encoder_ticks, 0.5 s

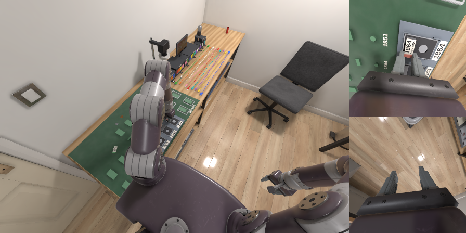R joints 27 26 47 99 3 8 -2, 335 -327 880, 1 0 -100, 46 89 1, 57. L joints 24 49 24 92 -1 15 158, 414 346 852, 0 0 -100, 1 -100 0, 21. Torso joints 789. Base. Head 31 56. Camera 4 37 1653, 47 29 -83, 52 -85 0
2355,2347,2583,3169,2080,2138,2020,57,2320,2607,2325,3091,2037,2217,3841,21,789,0,0,2048,2406,2687

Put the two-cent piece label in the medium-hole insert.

2355,2347,2583,3168,2080,2139,2021,57,2321,2609,2325,3088,2045,2214,3832,20,789,0,0,2048,2406,2687
